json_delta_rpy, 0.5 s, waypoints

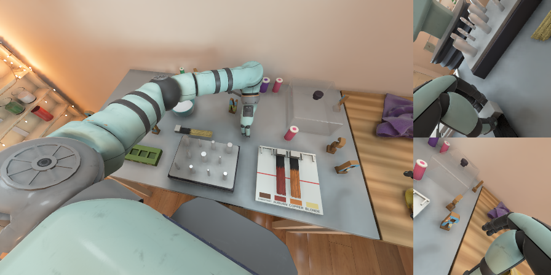R 391 -316 957, 0 0 -100, 100 0 0, 81, tips 13 -10 103, 18 89 104, 3 90 105. L 483 84 825, 5 -17 -98, 96 29 0, 17, tips 13 -24 104, 17 -54 105, 3 -54 105. Base. Head 28 52. Camera 128 34 1343, 43 29 -86, 47 -88 -7

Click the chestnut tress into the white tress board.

{"right": {"position": {"x": -0.1, "y": 0.1, "z": 0.1}}, "left": {"position": {"x": -2.0, "y": -4.3, "z": 92.6}, "rotation": {"roll": 0.3, "pitch": 0.2, "yaw": 8.0}, "grip": 0.03, "thumb": {"thumb_x": 1.1, "thumb_y": -12.8, "thumb_z": -3.7}, "index": {"index_x": -0.3, "index_y": 9.8, "index_z": -2.9}, "middle": {"middle_x": 0.2, "middle_y": 4.7, "middle_z": -1.7}}}
